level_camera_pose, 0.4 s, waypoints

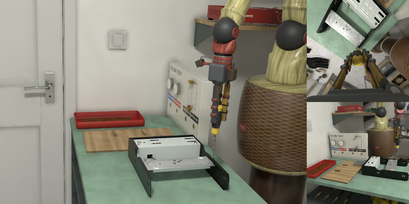R 232 385 1226, 1 100 1, 55 -1 83, 31. Camera 620, 1 27 96, 100 -5 0
R558596556501600501555499583031

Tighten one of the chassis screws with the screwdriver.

R558599556501600501567499574022
